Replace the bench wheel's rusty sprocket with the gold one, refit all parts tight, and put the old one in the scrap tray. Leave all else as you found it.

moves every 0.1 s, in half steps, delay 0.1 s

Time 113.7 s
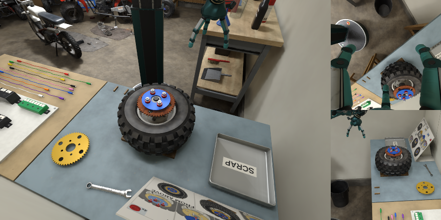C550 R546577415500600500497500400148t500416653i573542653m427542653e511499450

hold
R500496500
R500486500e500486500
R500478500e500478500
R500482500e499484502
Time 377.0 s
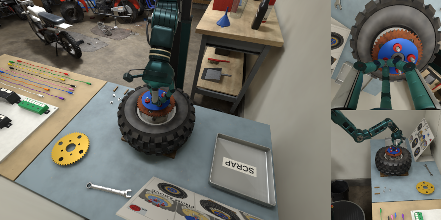C550 R495597343500600500525500597007t500488652i510506652m490506652e502556424

R502498501500536500500t500499500
R502500501500564500500t500499500i501501500m499501500
R500500500500592500500t500499500i501501500m498501500
R501500498500604500500t500496500i505503500m495503500
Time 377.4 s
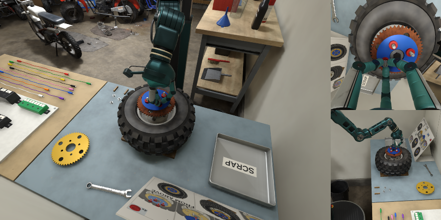C550 R495597343500600500553500585012t500485652i512507653m488507652e504555423

R500500500502608501500t500495499i506503499
R500500500502608501500t500495499
R500498497500606500500t500499500i502501500
R500498497500606500500
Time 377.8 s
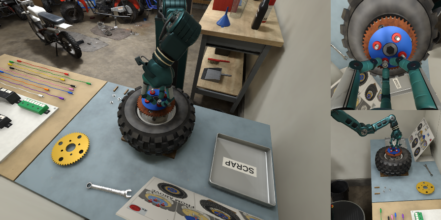C550 R496597344501600500598499520023t500480652i517510652m484509652e508547413

R498498499502602501500t500501501
R500498500502578501500
R499500502500550500500
R499500502500528500500
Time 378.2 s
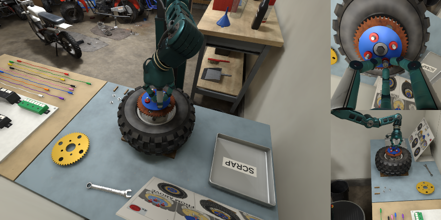C550 R496597343500600500587500451023t500480652i517510652m483510652e507531400

R500498500501514498500
hold
hold
hold
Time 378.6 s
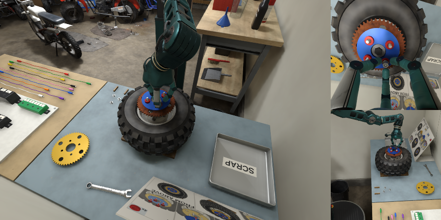C550 R495597343500600500579500439023t500480653i517510652m483510652e507525397

R500500500499498502500t500503500i498499500m502499500
R499500502499496502500t500505500i496498500m504498500
R500500503500496500500t500505500i496498500
R500500500500496500500t500505500i496498500m504498500
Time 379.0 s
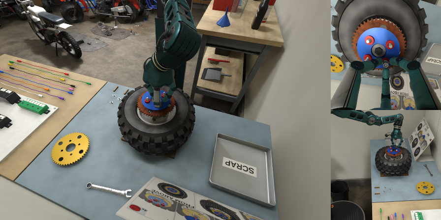C550 R495597343500600500580500440019t500483653i516509652m485509652e507527398

R500500500500496500500t500505500i496498500m504498500
R500500500500494500500t500505500i496498500m499500500
R500500500500486500500t500500499i498499500
R500502500500474500500t500508496i491495495m510494495
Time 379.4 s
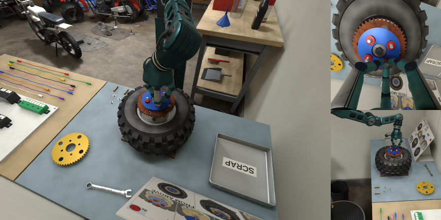C550 R495597343500600500582500443012t500487653i512507653m487508653e507528399

R501502498500442500500t500514492i483490489m519489489
R501500498500408500500t500515492m519489489
R503500500500394500500t500515492i483490489
R502500501500392500500t500516491i481489487m519489488
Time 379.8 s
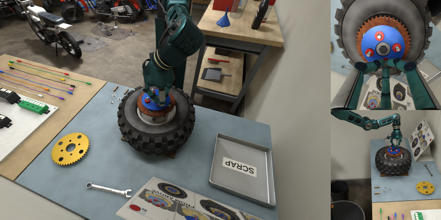C550 R495597343500600500598500483008t500488652i511506652m489506652e508539406

R502500501500390500500t500518490i479488485m521488486
R502500501498390499500t500519489i478487484m522487485
R502500501498390499500
R502500501498394499500
